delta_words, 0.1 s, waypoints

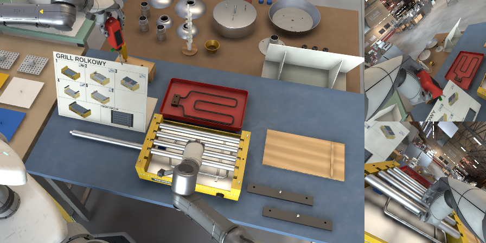R -7 1148 586, 8 96 27, 24 -28 93, 32, tips 15 27 134, 24 73 135, 7 76 134, -12 73 132. L -271 801 902, 0 100 0, -66 0 -75, 36, tips 14 -24 134, 26 -75 135, 7 -76 135, -11 -47 60. Base. Camera 1280, -3 84 54, 100 4 0

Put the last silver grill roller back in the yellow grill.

R left 15 up 23 away 6 tipaway 0 open 2t500499500i500502500m500499501r500503500 L up 1 near 1 tipaway 0 close 15t506463487i497518495m499519493r500501500 B500500500
